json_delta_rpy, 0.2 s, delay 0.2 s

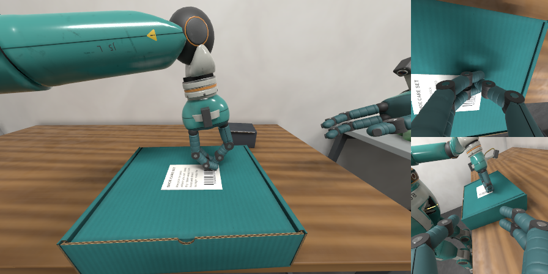R 426 -258 990, -6 94 -35, 94 -7 -34, 65, tips 0 -42 145, 12 41 147, -12 41 146. L 462 -21 898, 3 -18 -98, 7 -98 19, 0, tips 0 0 143, 12 0 145, -12 -2 144. Base. Head 0 24. Camera 200 0 1075, 91 0 -40, 0 -100 0

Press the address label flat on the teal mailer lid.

{"left": {"position": {"x": -0.2, "y": 10.6, "z": 0.0}}}
